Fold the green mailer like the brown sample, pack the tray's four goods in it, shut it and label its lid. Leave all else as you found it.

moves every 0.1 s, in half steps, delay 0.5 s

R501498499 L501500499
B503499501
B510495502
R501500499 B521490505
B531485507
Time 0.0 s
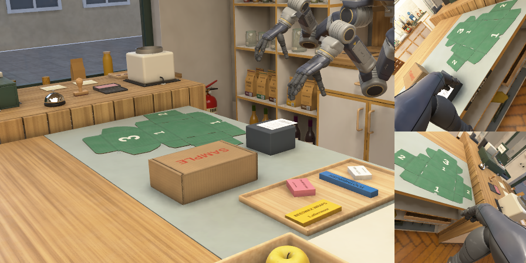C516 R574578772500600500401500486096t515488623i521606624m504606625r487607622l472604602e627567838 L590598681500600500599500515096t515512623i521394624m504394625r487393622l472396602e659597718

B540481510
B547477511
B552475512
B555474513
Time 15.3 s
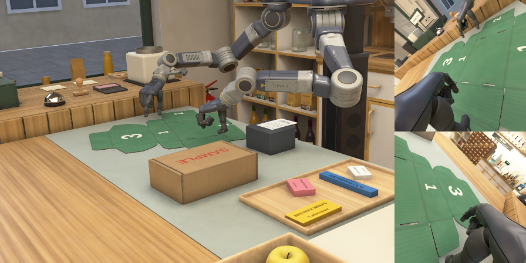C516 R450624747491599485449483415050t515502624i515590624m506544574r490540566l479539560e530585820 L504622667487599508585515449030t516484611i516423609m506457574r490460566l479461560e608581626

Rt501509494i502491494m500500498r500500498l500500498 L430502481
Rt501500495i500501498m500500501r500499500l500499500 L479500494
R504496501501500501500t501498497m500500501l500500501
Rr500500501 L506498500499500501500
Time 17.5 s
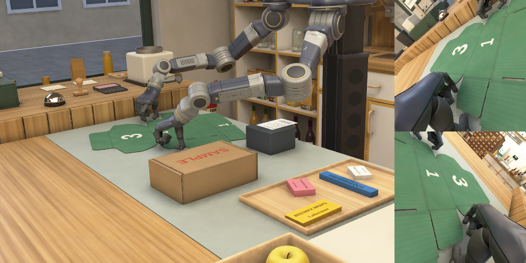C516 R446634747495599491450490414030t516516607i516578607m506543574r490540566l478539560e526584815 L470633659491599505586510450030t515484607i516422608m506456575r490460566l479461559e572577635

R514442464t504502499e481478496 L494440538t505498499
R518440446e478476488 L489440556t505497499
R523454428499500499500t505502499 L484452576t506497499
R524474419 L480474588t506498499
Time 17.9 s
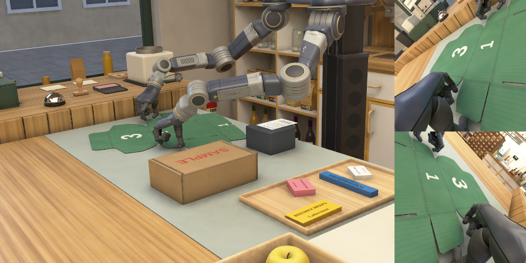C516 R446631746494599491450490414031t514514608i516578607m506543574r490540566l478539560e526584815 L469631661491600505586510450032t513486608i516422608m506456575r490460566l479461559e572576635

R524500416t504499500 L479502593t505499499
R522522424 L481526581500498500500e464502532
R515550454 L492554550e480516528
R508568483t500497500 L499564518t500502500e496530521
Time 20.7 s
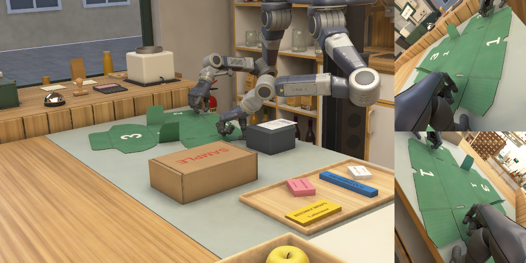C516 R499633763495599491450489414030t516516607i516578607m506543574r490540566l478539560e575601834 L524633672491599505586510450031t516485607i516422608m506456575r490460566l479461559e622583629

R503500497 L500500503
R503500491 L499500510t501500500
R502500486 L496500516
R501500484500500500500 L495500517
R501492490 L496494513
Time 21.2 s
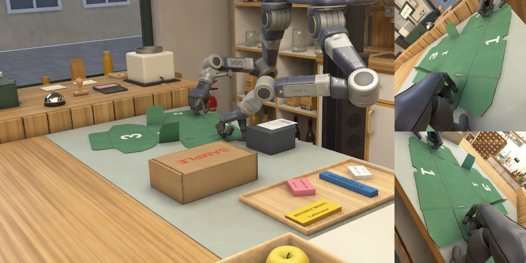C516 R499633763495599491450489414030t516516607i516578607m506543574r490540566l478539560e575601833 L523633673491599505586510450030t515484607i516422608m506456575r490460566l479461559e622583629

R503482491 L499482510
R504468490t503501499 L499468510
R507456487 L499456516t504498499
R510448474t504502498 L495446528
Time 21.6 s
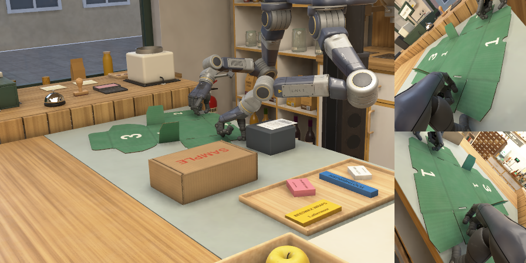C516 R499633761495599491450490414030t515515607i516578607m506543574r490540566l478539560e574602833 L523633675491600505586510450031t515485607i516422608m506456575r490460566l479461559e621584629

R514442456t505502498 L490440546t505498499
R519446436 L487446564
R521462421t506501499 L481462578t506498499
R524488416 L477488586e426520515
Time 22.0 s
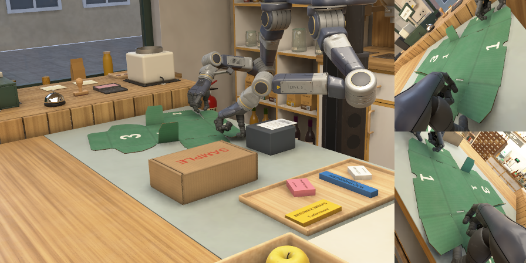C516 R499629760495599491451490414031t513514608i516578607m506543574r490540566l478539560e572601833 L522629676491600505586510450032t513486608i516422608m506456575r490460566l479461559e620583629

R524512416 L479512587t505500500e432528526
R521536437 L485538566e460534531
R512560470t501497500 L495560531t501503501e499534527
R504564493t500497500 L502562510t499502501e522526518
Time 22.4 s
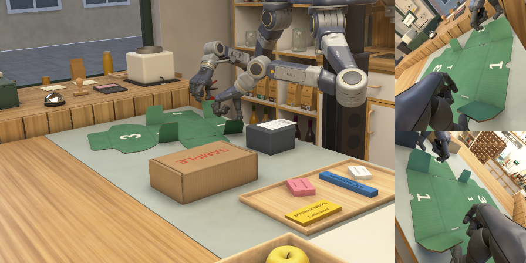C516 R502616750495599491451490414028t515517606i516578607m506543574r490540566l478539560e563600832 L520616685491599505586510450030t514484607i516422608m506456575r490460566l479461559e612582627

R503554503t499497500 L504554498e524516512
R500512511t498498500 L505514489t498502500e516498498
R495450523t498498500 L506450479t498501500e501476479
R486412539t498499499 L506412462t497501500e499456463
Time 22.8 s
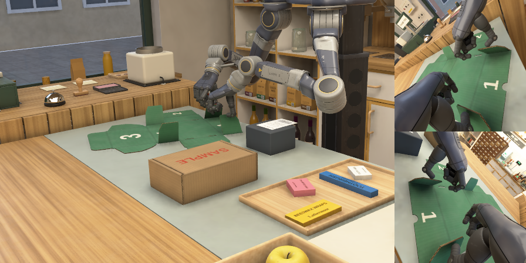C516 R506621735496600491451490414028t519517606i516578607m506543574r490540566l478539560e556602824 L515621701492600505586509450029t520483606i516422608m506456575r490460566l479461559e598587631

R479408554t498500499 L509408443t498500500
R468434569t499501500 L506434423
R454472578e494470541 L498472408
R438498584 L488500396
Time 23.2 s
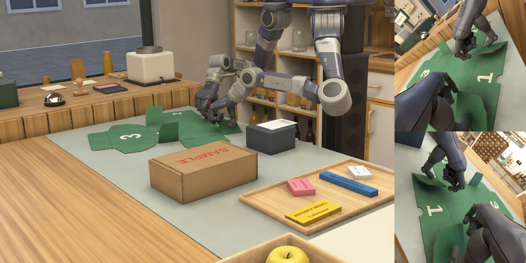C516 R506627736495599491450490414030t518515607i516578607m506543574r490540566l478539560e562605824 L516627699491599505586510451031t518485607i516422608m506456575r490460566l479461559e602590634

R424508585 L478508389
R418514582 L471514391
R420520576 L468520396
R426538568 L467538403e490502502
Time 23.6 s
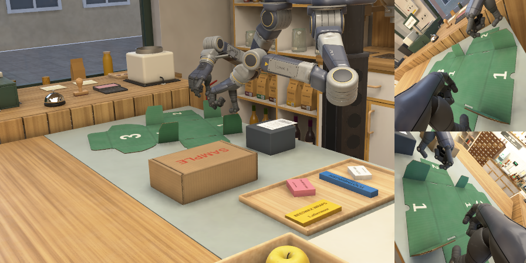C516 R500611749495599491450489414030t516516607i516578607m506543574r490540566l478539560e556598831 L517611685491599505586510450031t516485607i516422608m506456575r490460566l479461559e605580626

R427566560 L465566412e480512506
R442574544 L472576433
R470566524 L485566464
R490548507e500508492 L497548489
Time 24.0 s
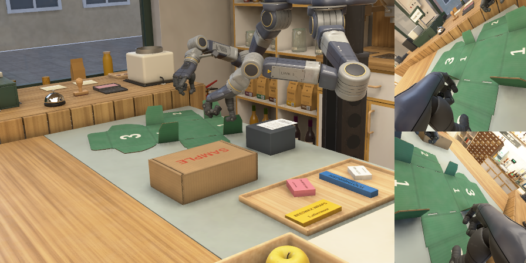C516 R483613767495599491450489414030t516516607i516578607m506543574r490540566l478539560e555593837 L512613661491599506586510451031t516485607i516422608m506456575r490460566l479461559e612576623

R500534500e503504494 L500532503
R504520498 L502520504
L502508504
R501502499 L501502501
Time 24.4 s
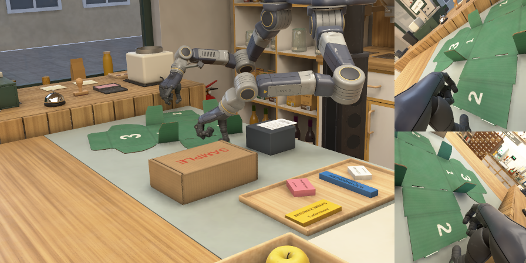C516 R468627778496599491450490414030t516516607i516578607m506543574r490540566l478539560e551592836 L505627644491599506586510451031t516485607i516422608m506456575r490460566l479461559e608579625

hold
hold
hold
hold
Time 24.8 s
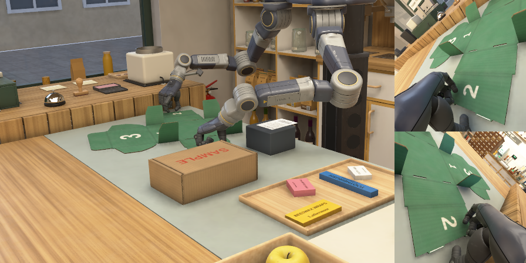C516 R468633779495599491450490414030t516516607i516578607m506543574r490540566l478539560e552593835 L505633644491599505586510450031t516485607i516422608m506456575r490460566l479461559e607582627

R500500500
Lt500499500
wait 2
R501500493 L497502509
R501500487 L496500516
R501498484500498500500 L495500520t501501500
R501498484 L495498517
R501488490 L499490510
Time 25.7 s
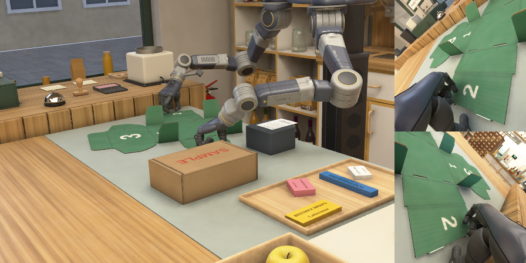C516 R468633778495599491450490414030t516516607i516578607m506543574r490540566l478539560e552593834 L505633644491599505586510450030t516484607i516422608m506456575r490460566l479461559e607582627

R503476494t501500499 L500478508
R504468496t502501499 L500468508501498501500e497484489
R505464491 L499462513t503499499
R509456481t503501499 L496454521t503498499
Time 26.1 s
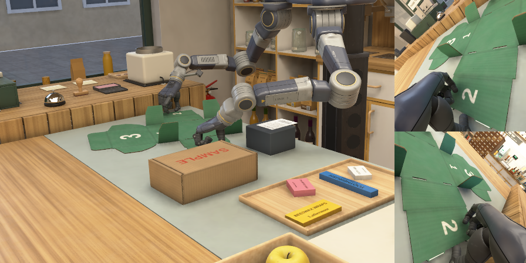C516 R468633776495600491451490413030t515515607i516578607m506543574r490540566l478539560e551593834 L504633646491600505586510451031t515484607i516422608m506456575r490460566l479461559e606582627

R512450470t504501499 L493448531
R514452458e480484503 L490450546t504498499
R514462456t505501499 L490462546
R503494494t505501499 L500494508t505498499
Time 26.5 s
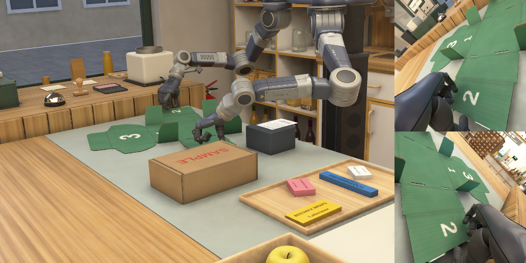C516 R467628775495599491451490413031t514515607i516578607m506543574r490540566l478539560e550592834 L503629647491599505587510451032t514486608i516422608m506456575r490460566l479461559e606581626

R491530538 L513528466
R489548550497500500500 L515548454501500501500e523520511
R493550543493502504500t500499500 L514550461503500506500t499501500e523524513
R501540525482502511500t498499500 L512540478511500518500t497502501
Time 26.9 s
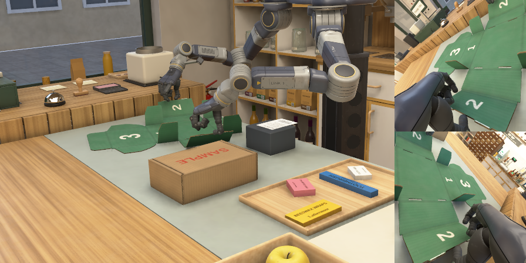C516 R469618769495599491451490413030t514516607i516578607m506543574r490540566l478539560e547589836 L502618653491599505587510451031t514485607i516422608m506456575r490460566l479461559e604576624

R506528508474500516500 L510526495515498528500
R508510488481500512500t498499500 L502508516511498521500
R509496473493500504500 L494494530
R510478469 L491478533
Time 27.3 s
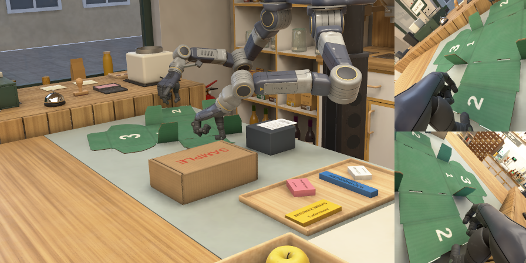C516 R467625775495599490451489413029t519517607i516578607m506543574r490540566l478539560e548590836 L503625647490599506586511451029t519483606i516422608m506456575r490460566l479461559e606578625

R510464469e490490507 L494462530
R509450473 L495450528
R510442474 L495444528e487474479
R512442470 L493442531e482470478
